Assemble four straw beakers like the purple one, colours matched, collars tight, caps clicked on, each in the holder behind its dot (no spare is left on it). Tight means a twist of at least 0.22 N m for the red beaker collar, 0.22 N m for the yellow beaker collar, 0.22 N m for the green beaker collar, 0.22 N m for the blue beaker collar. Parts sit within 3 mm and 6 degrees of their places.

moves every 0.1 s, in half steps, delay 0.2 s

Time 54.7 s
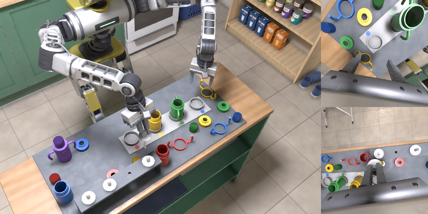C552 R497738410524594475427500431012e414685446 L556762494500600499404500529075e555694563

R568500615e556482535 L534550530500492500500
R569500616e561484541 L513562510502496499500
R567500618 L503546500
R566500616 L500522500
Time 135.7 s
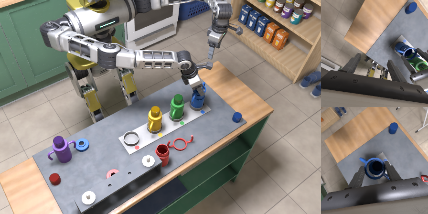C552 R554762485544589511524500403057e458706473 L568740521499600500452500412077e557705590

hold
L500500500500500500500
R502504499
R502508499
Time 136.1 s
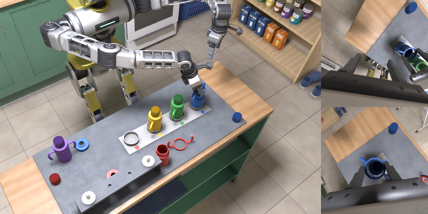C552 R554762485544589511524500403057e458706473 L568740521500600500452500412077e557705589

R502518499
R502528499
R500530500
R500528500
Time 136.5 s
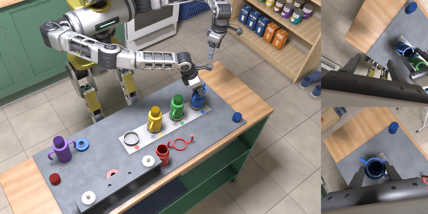C552 R554764484544589511524500403057e458708474 L568740521500600500452500412077e557705589

R500520500
R501512502
hold
R500502500500500500515
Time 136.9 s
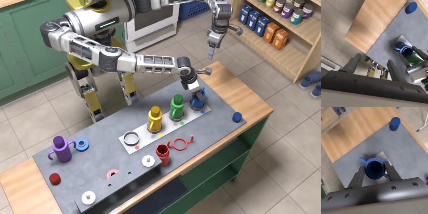C552 R554770484544589511524500403057e459711474 L568740521500600500452500412077e557705590

hold
hold
hold
hold
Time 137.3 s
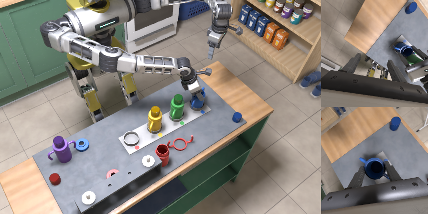C552 R554770484544589511524500403057e459711474 L568740521500600500452500412077e557705590

hold
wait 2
R500496500
R500480500
R499460498
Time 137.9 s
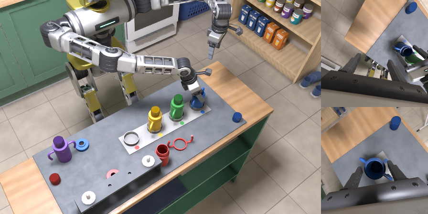C552 R554771484544589511524500403072e459711474 L568740521500600500452500412077e557705590

R493432491500502500500
R483414478498506501500
R460424453498512501500
R436450426498518501500
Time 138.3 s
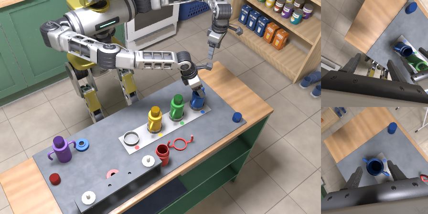C552 R553759483544589510523500403072e458706473 L568740521500600500452500412077e557705590

R419476406500522503500
R411494397500524503500
R410502395498524501500e413472441
R410502395498526501500
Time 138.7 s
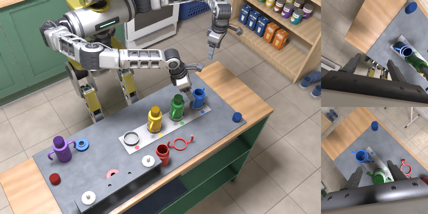C552 R539750466544590503508499400072e445696460 L568740521500600500452500412077e557705590

R410500395498526501500
R409502394498524501500
R410500395497524500500
R410500395497526500460
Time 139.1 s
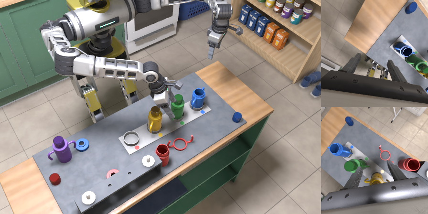C552 R519750442544590493489498401072e426691448 L568740521500600500452500412077e557705590

R411500394499526498460
R411500394499526498477e429502487
R410500395498524497500e431504490
R411500397496524495500e435510492
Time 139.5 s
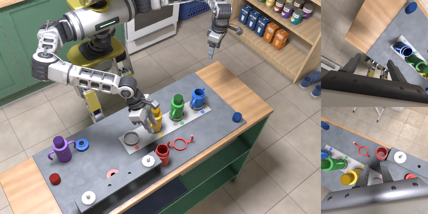C552 R499750419543589483470497405032e408691442 L568740521500600500452500412077e557705590

R410502395498526497500e441516496
R410500395499526496500e452514497
R411498397498524494500
R411498397497524492500
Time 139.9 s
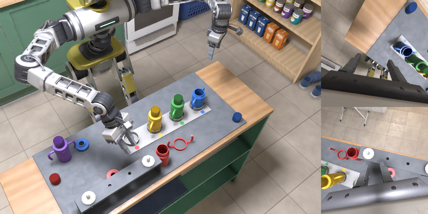C552 R482750398542587475454496411031e393693440 L568740521500600500452500412077e557705590

R411500394497524492500
R413498396497524492500
R420498408497522492500
R432500424495518494500
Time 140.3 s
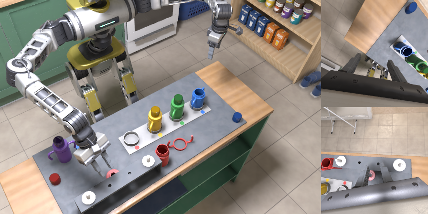C552 R460749372541584465437499423031e385698440 L568740521500600500452500412077e557704590

R458512449496512495500
R480524475499506498500
R493530491
R500526497
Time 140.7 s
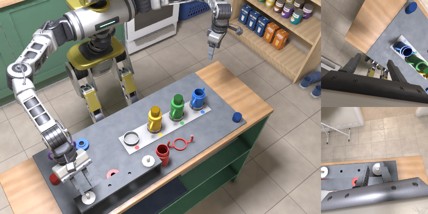C552 R448751357540582459428500430031e384702439 L568740521500600500452500412077e557704590

R503516500
hold
hold
hold
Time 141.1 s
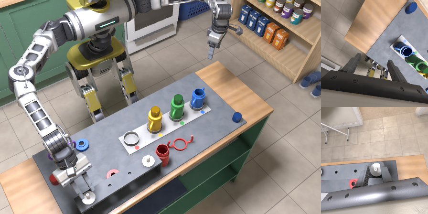C552 R448756357540582459428500431031e385705439 L568740521500600500452500412077e557704590

R500508500
R500520500
R498536501
R498542501
R500534500
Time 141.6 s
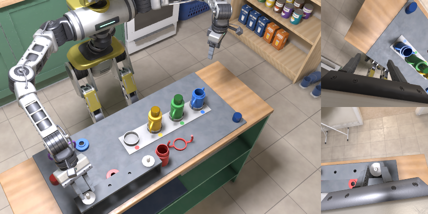C552 R448758357540582459428500431031e385706438 L568740521500600500452500412077e557704590

R502518499500502500469
hold
hold
hold
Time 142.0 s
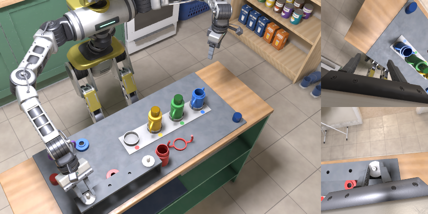C552 R448765357539582458428500431013e385709438 L568740521500600500452500412077e557704590

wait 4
R500498500
R500482500
R500460500
R498430501e497464505
R500406500
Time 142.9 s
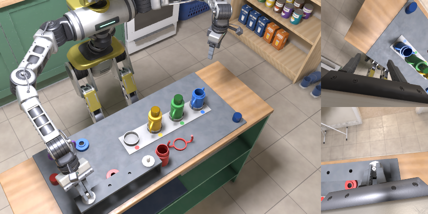C552 R448763357539582458427500431012e385708438 L568740521500600500452500412077e557704590

R501394502
R505396506500498500500
R521416524500494500500
R540440545500492500500
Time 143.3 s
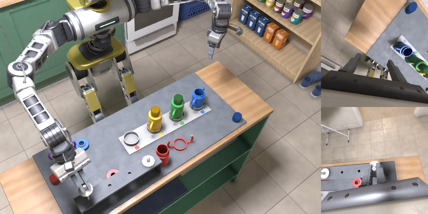C552 R448744357539582458427500431012e385700439 L568740521500600500452500412077e557705590

R564470572500488500500
R581490594500484500500
R588500602500482500500e499480506
R592500603502480499500e512476506
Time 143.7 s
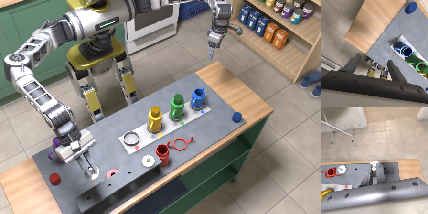C552 R454731364541582460431500428012e384693441 L568740521500600500452500412077e557705589

R593500605502480499500
R590502605502480499500
R592500603500480500500
R592500603500480500500
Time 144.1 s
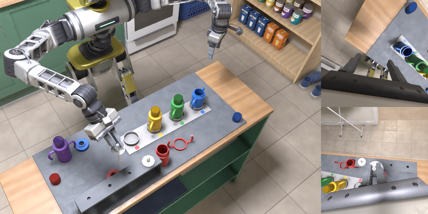C552 R473730387547582466441500419012e386688442 L568740521500600500452500412077e557704590

R590500605500482500500e557478508
R589500603500482500500e563478512
R589498603502480499500e570482514
R590500605502480499500
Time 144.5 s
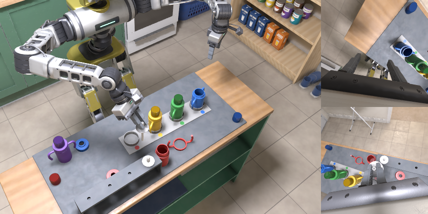C552 R496731413551582474455500411012e397684444 L568740521500600500452500412077e557705590

R590500605500482500500
R590500605500482500500
R590500605500482500500
R589500603500480500500
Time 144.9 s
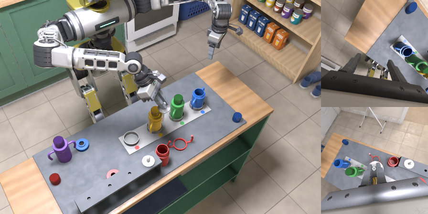C552 R515730437554582482469500405012e413681448 L568740521500600500452500412077e557705589

R589498603502480499500
R589498603500482497500
R588500602499482498500
R583506595500482500500
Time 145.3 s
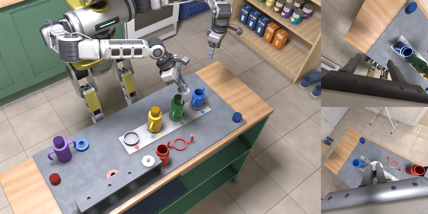C552 R535730460556582490483500401012e433682456 L568740521500600500452500412077e557705589

R564522574500486500500
R542544551500492497500
R521568524500496497500e521528511
R507586505e510530497
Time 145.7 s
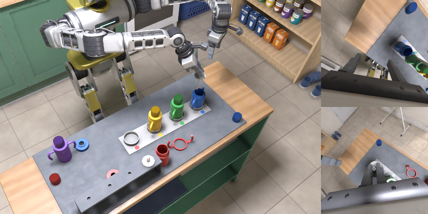C552 R552733481556582497496500400012e450687469 L568740521500600500452500412077e557705589

R499576498
R499552498
R500526500 L500500500
hold
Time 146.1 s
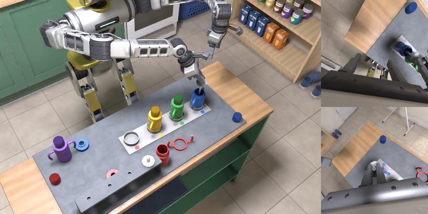C552 R555749484558582499497500400012e453694470 L568740521500600500452500412077e557704590

hold
hold
hold
R499510498
R499524498
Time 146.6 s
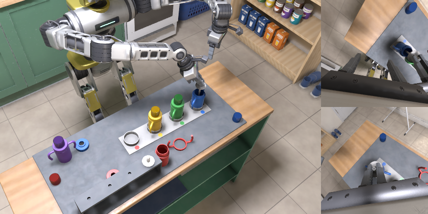C552 R555752484558582499497500400012e453696470 L568740521500600500452500412077e557704590

R500538500
R498544501498498501500
R498536501
R500524500500500500500
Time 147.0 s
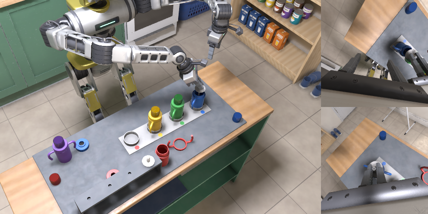C552 R555758484557582499498500400012e454698470 L568740521500600500452500412077e557704589

R500514500
R500504500500500500513
hold
hold
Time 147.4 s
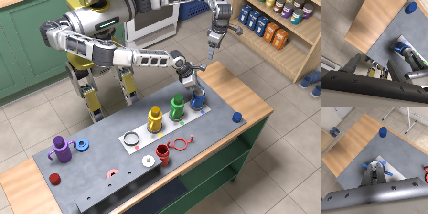C552 R554763484557582499498500400013e455701470 L568740521500600500452500412077e557704589

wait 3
R502498499
R500482500
R498464501
R495452497
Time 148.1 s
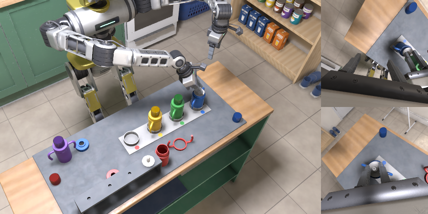C552 R555763484557582499498500400025e455701470 L568740521500600500452500412077e557704589

R487452493501500502500
R460468481501500507500
R429484465500500510500
R400490451501500514500
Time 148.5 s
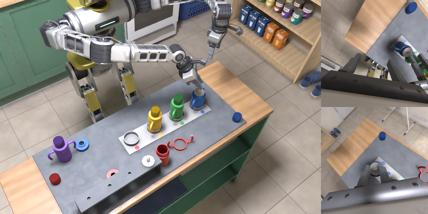C552 R553753483557582499498500400025e452696469 L568740521500600500452500412077e557704589

R383488442501500517500
R376488440500500520500e408464448
R373488439500500520500
R373488439500500520500
